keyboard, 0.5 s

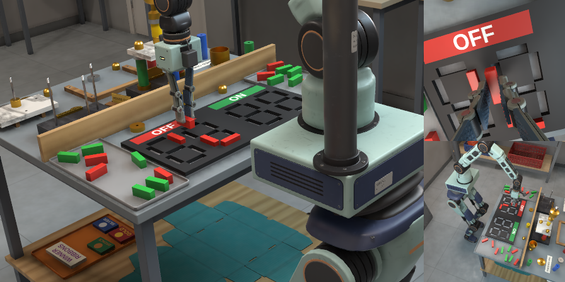R -122 671 1566, -1 100 -1, 75 1 67, 15. Base. Camera 750, -4 43 90, 100 8 0

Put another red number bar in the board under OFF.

> d6 f9 w2 x7
